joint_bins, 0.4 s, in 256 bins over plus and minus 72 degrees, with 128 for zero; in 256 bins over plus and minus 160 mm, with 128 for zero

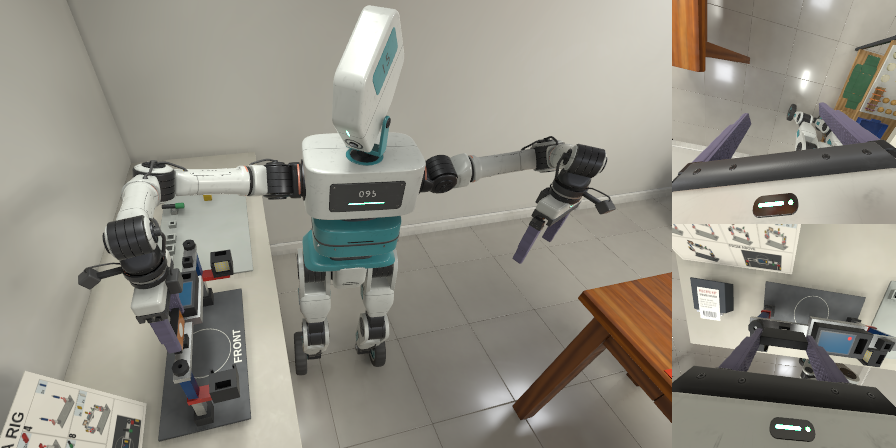R joints 131 65 -113 82 -75 106 -81, 447 -456 324, 0 1 -100, -99 -12 -1, 79. L joints 168 79 -134 111 -66 115 -119, 316 416 348, 0 0 -100, 48 -88 0, 128. Torso joints 397. Base. Camera 888 -208 989, -73 13 -67, 13 99 4

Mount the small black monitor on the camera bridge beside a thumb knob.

128 128 128 129 128 127 129 188 128 128 128 128 128 128 128 255 128 128 128 128
